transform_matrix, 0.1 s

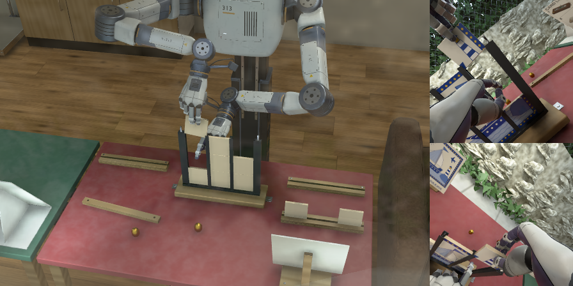R 501 -75 323, 3 -10 -99, 100 -3 3, 3, tips 15 37 124, 24 55 126, 7 56 125, -10 43 56, -22 41 51. L 453 -58 131, 49 -10 -87, -85 17 -50, 0, tips 33 -78 95, 29 -110 121, 5 -40 64, -10 -38 59, -22 -37 55. Base. Camera 1880 337 1419, -74 -19 -64, -22 97 -4
right matrix: 0.030 0.999 0.027 0.501 0.995 -0.027 -0.099 -0.075 -0.098 0.030 -0.995 0.323; gripper: 0.003; thumb: 0.015 0.037 0.124; index: 0.024 0.055 0.126; middle: 0.007 0.056 0.125; ring: -0.010 0.043 0.056; little: -0.022 0.041 0.051
left matrix: -0.199 -0.848 0.491 0.453 -0.980 0.170 -0.103 -0.058 0.004 -0.501 -0.865 0.131; gripper: 0.000; thumb: 0.033 -0.078 0.095; index: 0.029 -0.110 0.121; middle: 0.005 -0.040 0.064; ring: -0.010 -0.038 0.059; little: -0.022 -0.037 0.055
base: 0.000 0.000 0.000

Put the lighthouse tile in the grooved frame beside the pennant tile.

right matrix: 0.030 0.999 0.025 0.501 0.999 -0.029 -0.031 -0.081 -0.030 0.026 -0.999 0.315; gripper: 0.000; thumb: 0.016 0.047 0.121; index: 0.022 0.049 0.124; middle: 0.006 0.052 0.123; little: -0.021 0.041 0.051
left matrix: -0.199 -0.848 0.491 0.453 -0.980 0.170 -0.103 -0.058 0.004 -0.502 -0.865 0.132; ring: -0.010 -0.037 0.060
